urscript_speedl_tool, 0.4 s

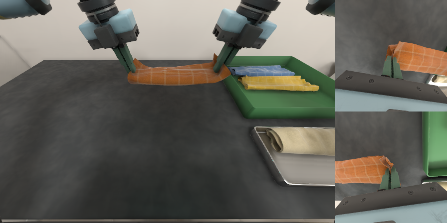R 153 163 315, -18 98 7, 98 18 2, 3. L -110 164 316, 19 98 8, 98 -18 -1, 2. Base. Head 0 49. Camera 311, 0 75 66, 100 0 0

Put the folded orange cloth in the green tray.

speedl(in_tool([0.000, 0.000, 0.000, 0.00, 0.00, 0.00]), a=5) # right
rq_move(254) # right
speedl(in_tool([0.000, 0.000, 0.000, 0.00, 0.00, 0.00]), a=5) # left
rq_move(255) # left
set_base([0.000, -0.169, 0.003])
set_head([0.00, 0.00])
